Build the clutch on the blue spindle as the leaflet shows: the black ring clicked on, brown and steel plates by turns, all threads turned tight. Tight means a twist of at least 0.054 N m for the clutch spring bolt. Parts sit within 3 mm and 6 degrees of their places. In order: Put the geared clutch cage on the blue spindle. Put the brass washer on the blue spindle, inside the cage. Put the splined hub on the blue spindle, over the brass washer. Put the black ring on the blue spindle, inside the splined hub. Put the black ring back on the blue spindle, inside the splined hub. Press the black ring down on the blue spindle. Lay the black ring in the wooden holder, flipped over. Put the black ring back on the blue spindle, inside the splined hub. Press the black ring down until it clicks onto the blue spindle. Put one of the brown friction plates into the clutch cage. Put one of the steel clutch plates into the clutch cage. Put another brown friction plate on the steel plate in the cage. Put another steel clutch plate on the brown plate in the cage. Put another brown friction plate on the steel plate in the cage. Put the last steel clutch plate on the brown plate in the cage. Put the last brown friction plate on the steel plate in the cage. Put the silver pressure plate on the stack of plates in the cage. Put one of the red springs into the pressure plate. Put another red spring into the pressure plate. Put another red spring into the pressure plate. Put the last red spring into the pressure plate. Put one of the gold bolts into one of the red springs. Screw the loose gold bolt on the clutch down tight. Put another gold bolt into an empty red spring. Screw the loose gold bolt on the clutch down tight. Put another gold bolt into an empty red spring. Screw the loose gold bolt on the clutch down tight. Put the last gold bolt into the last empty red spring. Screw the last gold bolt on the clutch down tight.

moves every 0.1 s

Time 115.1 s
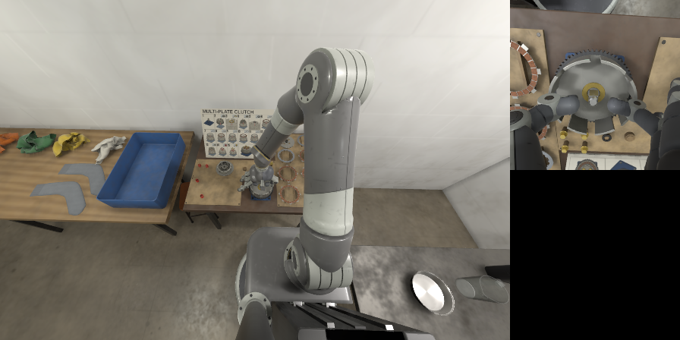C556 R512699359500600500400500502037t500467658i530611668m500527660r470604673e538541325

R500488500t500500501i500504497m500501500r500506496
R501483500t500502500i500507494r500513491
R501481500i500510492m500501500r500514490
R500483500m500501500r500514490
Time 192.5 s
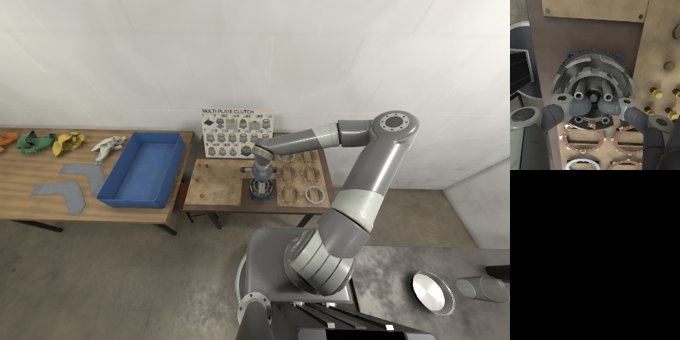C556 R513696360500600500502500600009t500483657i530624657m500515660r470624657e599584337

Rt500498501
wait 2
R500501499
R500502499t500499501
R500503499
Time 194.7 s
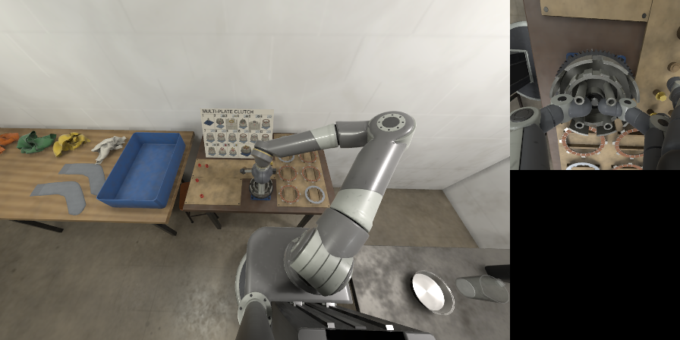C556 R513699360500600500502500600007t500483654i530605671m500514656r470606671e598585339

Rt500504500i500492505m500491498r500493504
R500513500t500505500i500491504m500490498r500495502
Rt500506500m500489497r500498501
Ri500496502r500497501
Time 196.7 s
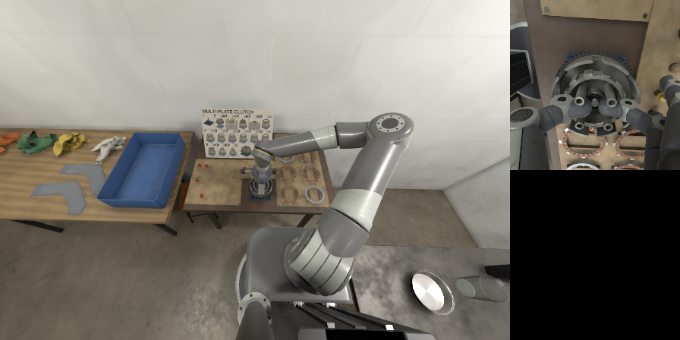C556 R513699360499600500502500600008t500484653i530598675m500515655r470598675e598586339

R500506501i500496502r500496502
R500501500m500496501
R500495500
R500490500t500502501i500495502m500498501r500495502
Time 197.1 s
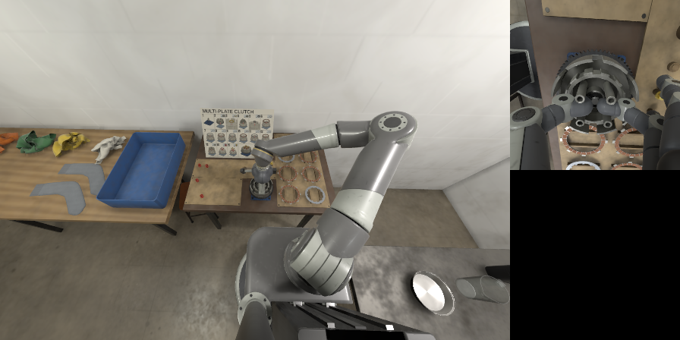C556 R513697360500600500502500600003t500485655i530595676m500512656r470595676e599585338

R500486501t500496502i500501499m500504503r500501499
R500486500t500493503i500524485m500506504r500523486e501493496
R500487500t500493503i500525486r500525486e502495496
R500493500t500496502i500520487r500521487
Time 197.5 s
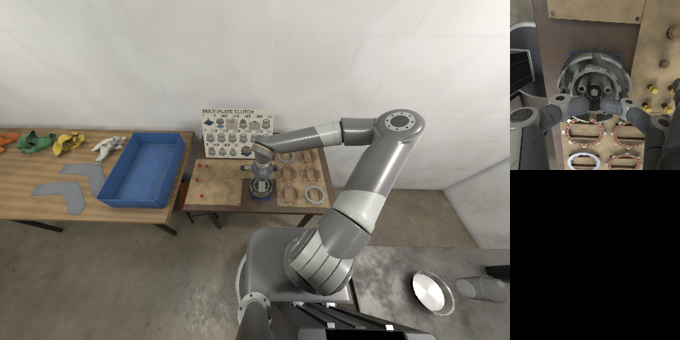C556 R513692360500600500502500600014t500480658i530615665m500517660r470615665e600581336

Rt500499500i500512490m500501500r500512491
Ri500508493r500508493
R500499500
R500494500
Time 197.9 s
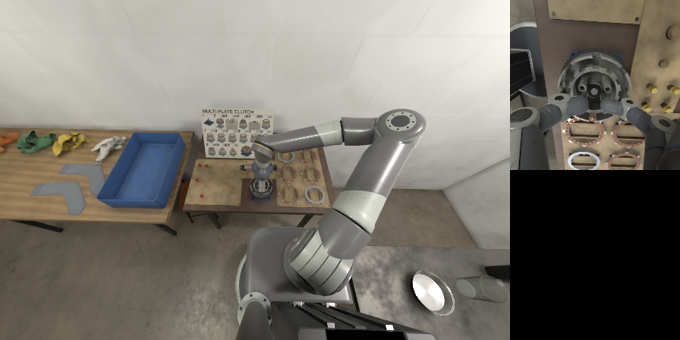C556 R513691360500600500502500600015t500479658i530625657m500518660r470624657e600581336

R500492500
R500495500
hold
hold
Rt500499505m500495502
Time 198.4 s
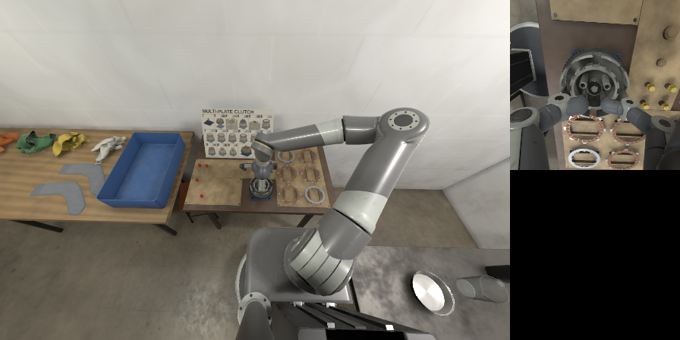C556 R513689360500600500502500600015t500479658i530625656m500518660r470624657e600579335

Rt500512508m500491502
Rt500513507m500491502
Rt500512505m500491502
Rt500506503m500491502
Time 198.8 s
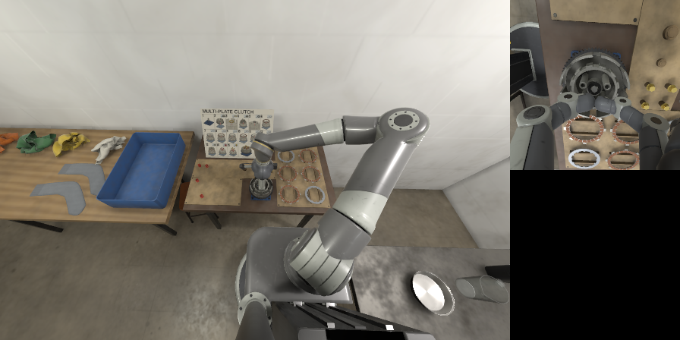C556 R513689360500600500502500600000t500489666i530625656m500509663r470624657e600580335

Rm500492502
Rt500502501m500495503
Rm500498503
Rt500503500m500500504
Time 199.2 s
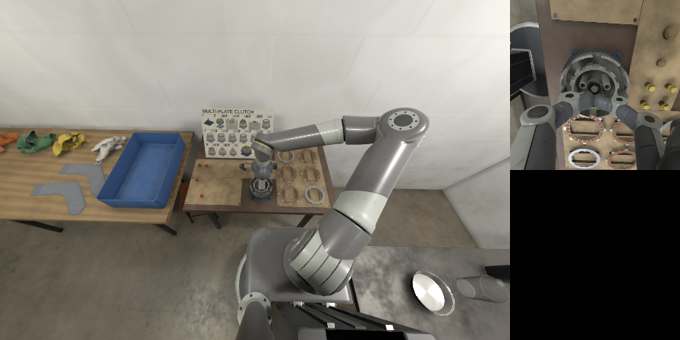C556 R513689360500600500502500600000t500488670i530625656m500507669r470624657e600580335

Rt500502500m500501504
Rt500500501m500502504
Rt500498503m500503504
Rt500492504m500507505
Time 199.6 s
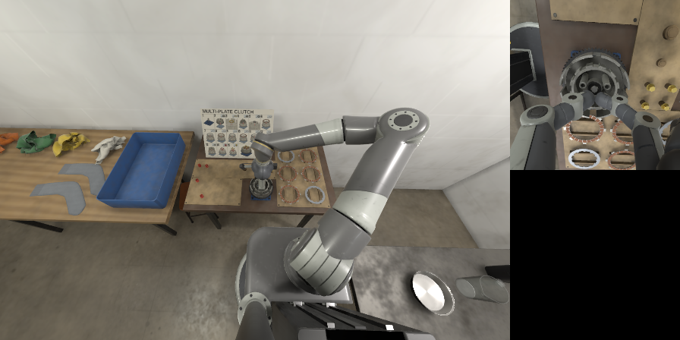C556 R513689360500600500502500600000t500487673i530625656m500511674r470624657e600580335

hold
Rt500494502
hold
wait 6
Rt500504500m500498500
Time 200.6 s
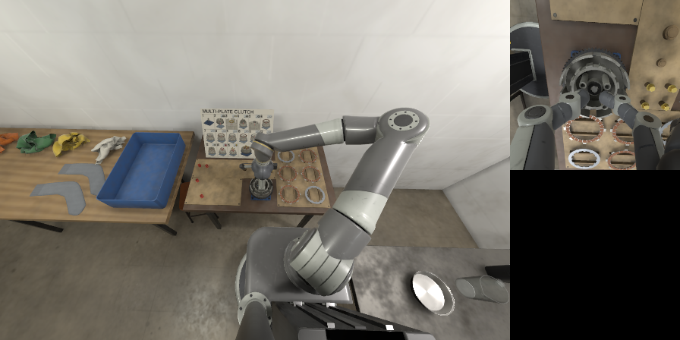C556 R513689360500600500502500600013t500480676i530625656m500516678r470624657e600580335

hold
Rt500503500
hold
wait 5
R500503500
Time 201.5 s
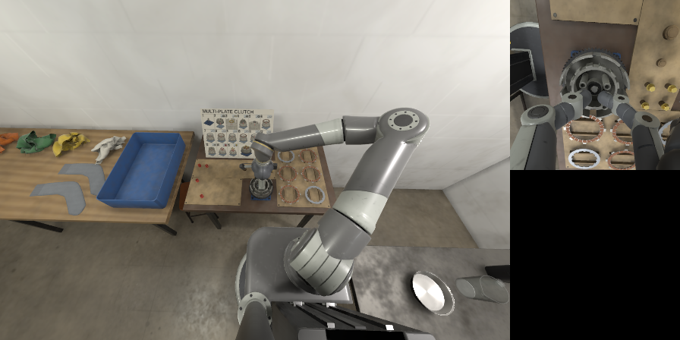C556 R513689360500600500502500600008t500483676i530625656m500514678r470624657e600580335

R500506501
R500507501
R500507501t500501500
R500507500
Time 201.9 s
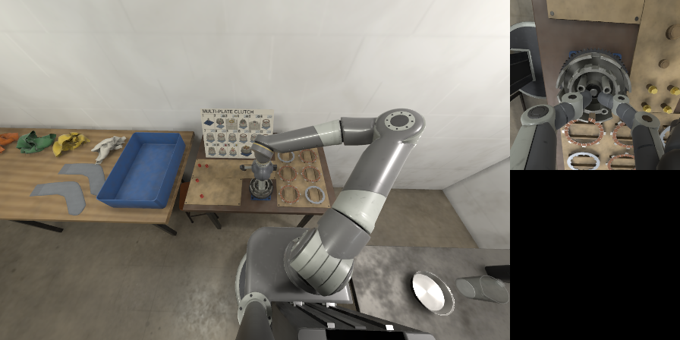C556 R513692360500600500502500600008t500483676i530625656m500514678r470624657e599581336

R500506500
R500505500
R500505500
R500505500t500499500
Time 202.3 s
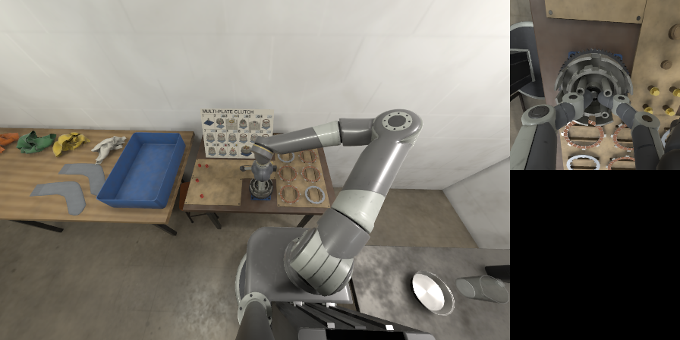C556 R513694360500600500502500600007t500484675i530625656m500514678r470624657e599582337

R500507500t500498501
R500509500t500497501
R500511500t500496503m500501501
Rt500495503
R500511500t500494504m500501502
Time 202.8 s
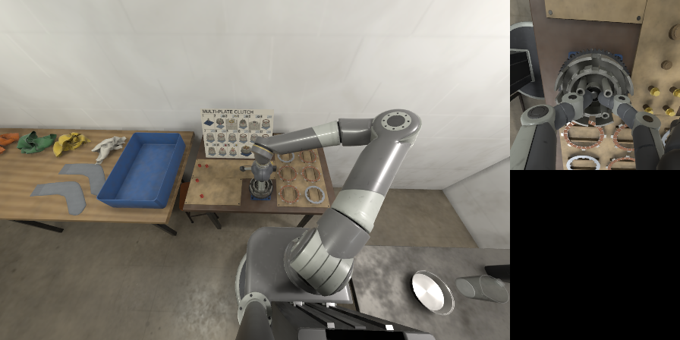C556 R513694361500600500502500600007t500484675i530625656m500515677r470624657e598582338

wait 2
R500514500
R500516500
R500517500e500512505
R500519500t500499501m500500501e501513505
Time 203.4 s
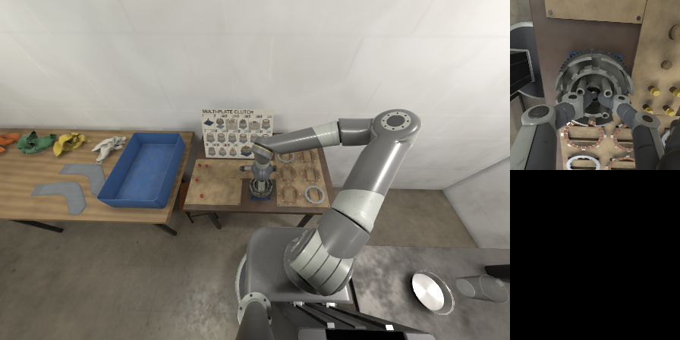C556 R513694361500600500502500600007t500484675i530625656m500515678r470624657e598583338

Rt500498500e500512505
R500519501t500498501
Rt500497502m500500503
Rt500497503m500499503
Rt500497505m500498503
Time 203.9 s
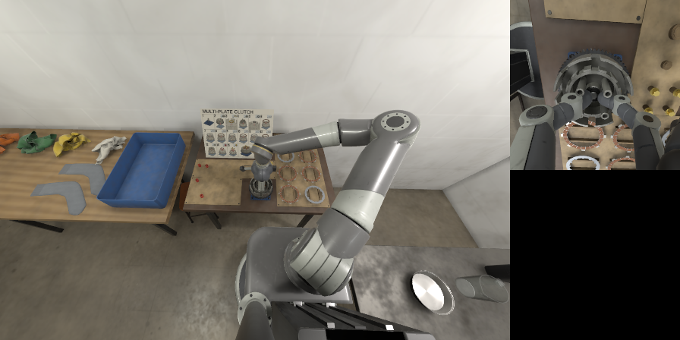C556 R512694361500600500502500600007t500484674i530625656m500514677r470624657e598583338

Rm500497503
R499501502t500498506m500498503
R499502502m500499503
Rt500499502m500501500
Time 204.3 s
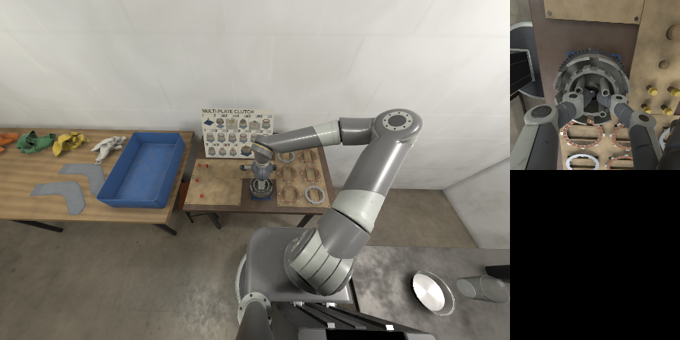C556 R513693361500600499502501600006t500483679i530625656m500513680r470624657e599582337

Rt500499499m500502498
Rt500498496m500507498
R500506501t500495495m500504498
R500507501t500494494m500500499
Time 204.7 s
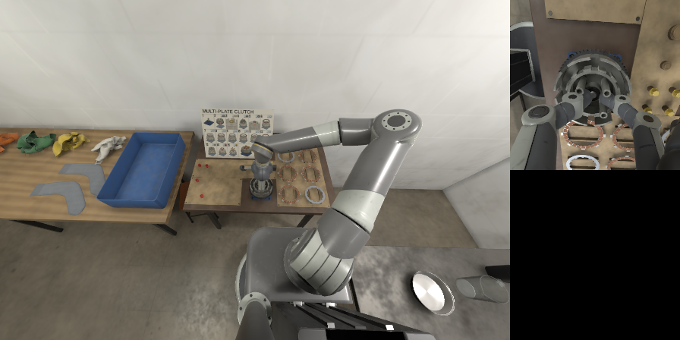C556 R513694361500600499502501600011t500483675i530625656m500518678r470624657e599582337

R500507501t500497495
Rt500499498
Rt500502504m500497501
R500500500500500500500t500502504m500496501
